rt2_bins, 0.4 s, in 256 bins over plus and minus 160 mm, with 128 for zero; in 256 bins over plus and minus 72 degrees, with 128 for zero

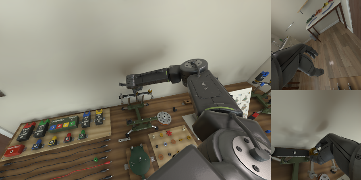R 580 -313 1020, 0 0 -100, 64 -77 0, 12, tips 12 22 104, 12 57 105, 6 38 53, -9 35 47, -18 35 43. L 469 685 1109, -1 0 -100, 8 -100 0, 44, tips 12 -11 105, 20 -67 105, 6 -68 105, -8 -34 55, -18 -33 50. Base. Head -30 43. Camera 126 -41 1542, 63 -37 -68, -51 -86 0

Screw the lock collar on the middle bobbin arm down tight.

0 128 128 127 128 128 156 214 126 114 132 126 143 133 128 128 128 128 128 128 128 128 128 128 128 128 128 128 128 115 128 128 128 128 128 128 128 128 128 128 128 128 128 128 128 128 128 128 128 128
